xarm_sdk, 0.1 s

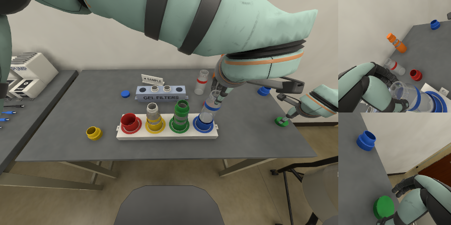R 437 -504 34, -1 0 -100, 50 -87 -1, 58, tips 12 4 105, 18 74 105, 3 74 106. L 412 -145 200, 0 0 -100, -98 18 0, 31, tips 12 -16 104, 18 -60 105, 3 -59 105. Base. Head 0 43. Camera 172 -3 442, 59 0 -81, 0 -100 0
right.set_servo_cartesian([436.9, -504.1, 34.3, -179.7, 0.2, 29.8])
right.set_gripper_position(609)
right.move_thumb(12.4, 3.6, 104.8)
right.move_index(18.2, 74.0, 105.4)
right.move_middle(3.1, 73.8, 105.8)
left.set_servo_cartesian([411.8, -145.1, 199.8, -179.9, 0.0, -100.4])
left.set_gripper_position(323)
left.move_thumb(12.3, -16.0, 104.4)
left.move_index(18.2, -59.6, 105.3)
left.move_middle(3.0, -58.8, 104.8)
base.move(0.0, 0.0, 0.0)
head.move(0.0, 43.0)

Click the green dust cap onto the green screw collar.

right.set_servo_cartesian([438.4, -505.5, 19.5, -179.7, 0.2, 29.8])
right.set_gripper_position(559)
right.move_thumb(12.4, 5.6, 104.8)
right.move_index(18.2, 70.0, 105.4)
right.move_middle(3.2, 69.8, 105.8)
left.set_servo_cartesian([411.9, -145.2, 175.9, -180.0, 0.0, -100.3])
left.set_gripper_position(167)
left.move_thumb(14.3, -34.9, 100.3)
left.move_index(17.6, -47.0, 101.5)
left.move_middle(3.3, -53.2, 103.0)
base.move(-0.2, 0.1, 0.0)
